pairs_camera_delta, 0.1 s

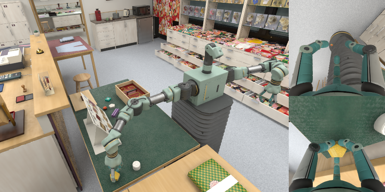R -172 444 1035, 1 86 52, 89 23 -40, 38, tips 0 -14 147, 12 6 148, -46 26 147. L 894 41 1282, 5 83 55, 3 55 -84, 50, tips 0 33 146, 28 -17 147, -29 -16 146. Base. Camera 972, -4 -84 -55

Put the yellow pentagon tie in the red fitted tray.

R: position x=+41 y=-37 z=+1 rotation rx=-0.5 ry=-2.2 rz=-1.2 grip=-14 thumb thumb_x=+0 thumb_y=+4 thumb_z=-1 index index_x=-10 index_y=-3 index_z=-5 middle middle_x=+11 middle_y=-6 middle_z=+0 | L: position x=+0 y=+0 z=+0 rotation rx=-0.1 ry=-0.1 rz=+0.0 grip=+1 thumb thumb_x=+0 thumb_y=+1 thumb_z=+0 index index_x=+0 index_y=+0 index_z=+0 middle middle_x=-1 middle_y=+0 middle_z=+0 | base forward=+0 left=+0 turn_left=+0.0
